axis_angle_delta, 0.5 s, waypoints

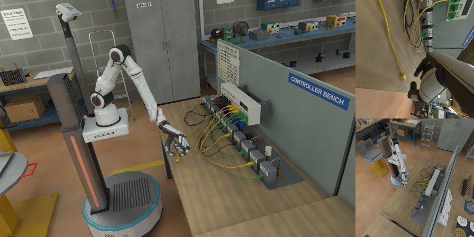R 442 -425 46, -25 -69 -68, 94 -35 1, 8, tips 25 45 154, 25 88 157, 9 61 105, -14 57 94, -30 56 84. Base. Camera 284 -1568 912, 14 87 -47, 97 -22 -11

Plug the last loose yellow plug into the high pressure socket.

position: 0.3 0.8 -4.2; rotation: -0.75 0.30 -0.59 6.0; gripper: 0.8; thumb: 0.0 0.1 0.0; index: 0.0 -0.2 0.0; middle: 0.0 0.0 0.0; ring: 0.0 0.0 0.0; little: 0.0 0.0 0.0
base: 0.0 0.0 0.0
